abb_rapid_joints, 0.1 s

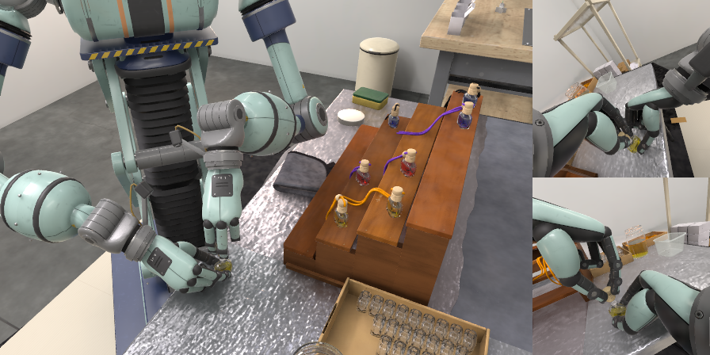R joints 26 30 -56 97 52 -29 49, 486 36 15, -17 77 -62, 98 21 0, 5, tips 15 33 124, 15 61 125, 7 45 63, -10 43 56. L joints 25 16 -43 117 9 -90 34, 484 38 73, 1 0 -100, -97 26 0, 6, tips 16 -36 124, 24 -54 125, 6 -59 126, -10 -43 56. Torso joints 340. Camera 1019 -45 609, -77 24 -59, 31 95 -1
T_ROB_R: MoveAbsJ [26.5,29.7,-55.8,97.2,51.7,-29.1,48.7], vmax, fine, tool0;
T_ROB_R: g_MoveTo 5.2;
T_ROB_R: Set_thumb [15.5,32.8,124.0];
T_ROB_R: Set_index [15.4,61.0,125.5];
T_ROB_R: Set_middle [6.5,45.1,62.7];
T_ROB_R: Set_ring [-9.8,42.5,56.1];
T_ROB_L: MoveAbsJ [24.7,16.3,-43.2,117.0,9.2,-90.4,33.9], vmax, fine, tool0;
T_ROB_L: g_MoveTo 5.8;
T_ROB_L: Set_thumb [16.0,-35.7,124.3];
T_ROB_L: Set_index [23.7,-53.9,125.0];
T_ROB_L: Set_middle [6.1,-59.0,125.9];
T_ROB_L: Set_ring [-10.0,-42.8,55.9];
Set_torso [340.4];

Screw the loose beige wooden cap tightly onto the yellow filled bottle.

T_ROB_R: MoveAbsJ [26.5,29.6,-55.9,97.1,51.7,-29.1,48.6], vmax, fine, tool0;
T_ROB_R: g_MoveTo 0.0;
T_ROB_R: Set_thumb [16.5,47.2,119.3];
T_ROB_R: Set_index [17.7,45.8,120.4];
T_ROB_R: Set_middle [6.5,45.2,62.7];
T_ROB_R: Set_ring [-9.7,41.8,56.5];
T_ROB_L: MoveAbsJ [24.1,16.2,-43.6,116.6,8.6,-89.6,34.1], vmax, fine, tool0;
T_ROB_L: g_MoveTo 0.0;
T_ROB_L: Set_thumb [15.5,-47.1,120.5];
T_ROB_L: Set_index [23.4,-51.7,124.1];
T_ROB_L: Set_middle [5.5,-50.8,122.3];
T_ROB_L: Set_ring [-10.0,-42.5,55.8];
